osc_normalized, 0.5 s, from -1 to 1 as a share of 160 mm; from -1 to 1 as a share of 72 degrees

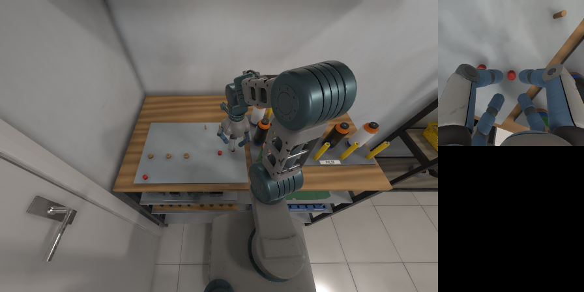R 463 116 73, -1 0 -100, -22 -97 1, 41, tips 0 -30 157, 30 0 157, 0 30 158, -30 0 157. Base. Head 2 55. Camera 12 166 686, 57 2 -82, 3 -100 0

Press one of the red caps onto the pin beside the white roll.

[0.000, -0.004, -0.138, 0.000, 0.000, 0.000, 0.60, 0.000, 0.025, -0.001, -0.023, 0.000, 0.001, 0.000, -0.036, -0.006, 0.026, 0.000, -0.001, 0.000, 0.000, 0.000, 0.000, 0.000]
